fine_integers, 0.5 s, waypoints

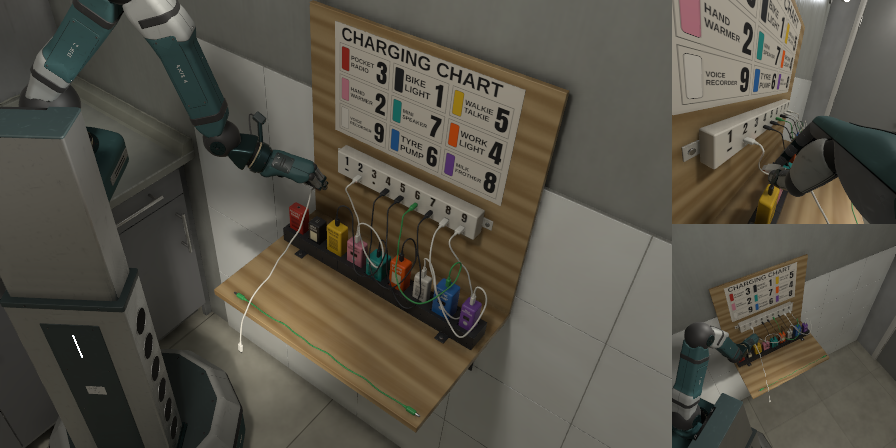R 75 -533 1075, 36 -46 -81, -53 -82 23, 1, tips 15 35 124, 16 57 125, 7 45 62. Base. Camera -1053 -638 1989, 74 4 -67, 6 -100 0
7525,-53314,107471,25987,-6648,6847,122,1546,3487,12386,1591,5704,12533,661,4514,6241,0,0,0

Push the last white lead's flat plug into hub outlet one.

11020,-55959,106538,23603,-10098,11670,0,1684,4691,11982,1762,4541,12122,658,4511,6225,-3,0,-2
